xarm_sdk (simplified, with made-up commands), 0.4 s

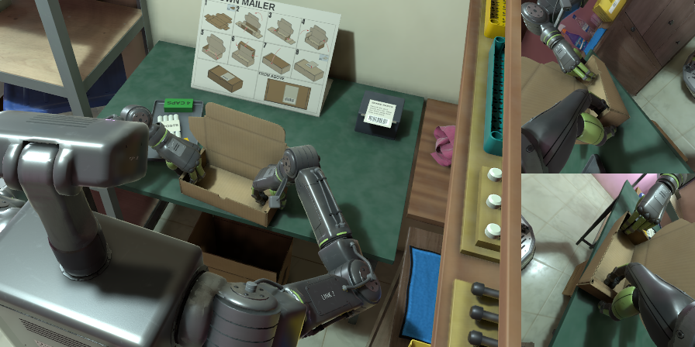R 524 -115 865, 15 -21 -97, 17 97 -18, 34, tips 16 30 125, 23 78 125, 6 78 126, -10 40 66, -22 39 59. L 524 121 858, 19 -7 -98, 7 100 -6, 4, tips 14 -35 124, 23 -54 124, 6 -55 124, -10 -44 56, -22 -42 51. Base. Camera -257 -344 1889, 63 22 -75, 35 -94 2
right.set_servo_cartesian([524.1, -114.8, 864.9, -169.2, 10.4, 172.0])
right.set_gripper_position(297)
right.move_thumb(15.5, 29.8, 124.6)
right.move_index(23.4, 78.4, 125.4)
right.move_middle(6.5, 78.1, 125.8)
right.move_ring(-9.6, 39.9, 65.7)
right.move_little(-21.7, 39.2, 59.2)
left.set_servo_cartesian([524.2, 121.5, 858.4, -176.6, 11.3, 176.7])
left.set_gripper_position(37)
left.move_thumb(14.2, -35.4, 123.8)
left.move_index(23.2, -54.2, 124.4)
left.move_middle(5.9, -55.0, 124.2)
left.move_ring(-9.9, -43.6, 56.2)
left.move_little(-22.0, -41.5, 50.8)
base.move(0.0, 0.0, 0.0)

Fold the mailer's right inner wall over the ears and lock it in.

right.set_servo_cartesian([523.9, -116.0, 863.6, -173.6, 10.0, 172.2])
right.set_gripper_position(243)
right.move_thumb(15.1, 36.0, 124.6)
right.move_index(23.4, 77.3, 125.5)
right.move_middle(6.5, 77.8, 125.8)
right.move_ring(-9.7, 40.3, 66.1)
right.move_little(-21.4, 39.1, 58.5)
left.set_servo_cartesian([522.4, 123.6, 849.5, -176.8, 10.5, 176.9])
left.set_gripper_position(0)
left.move_thumb(16.6, -53.9, 117.3)
left.move_index(21.5, -47.5, 122.2)
left.move_middle(5.4, -49.1, 121.2)
left.move_ring(-9.9, -42.9, 56.0)
left.move_little(-21.4, -41.2, 51.6)
base.move(0.0, -0.1, 0.0)
